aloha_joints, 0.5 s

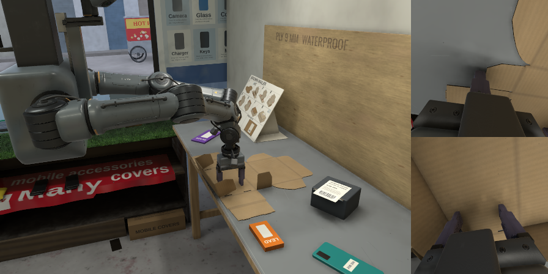R joints 95 4 -120 64 -65 17 64, 578 -57 15, 0 0 -100, 100 -3 0, 75. L joints 87 0 -130 24 -68 34 125, 670 193 13, 0 0 -100, 5 -100 0, 0. Torso joints 390. Base. Camera 207 -1049 637, 25 89 -37, 96 -28 -3
[1.524, 0.003, -2.265, 0.421, -1.191, 0.599, 2.180, 0.00, 1.653, 0.068, -2.095, 1.110, -1.130, 0.300, 1.116, 0.80, 0.390, 0.000, 0.000, 0.000]

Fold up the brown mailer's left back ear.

[1.519, -0.012, -2.263, 0.415, -1.191, 0.596, 2.189, 0.00, 1.635, 0.069, -2.103, 1.104, -1.114, 0.289, 1.113, 0.81, 0.389, 0.000, 0.000, 0.000]
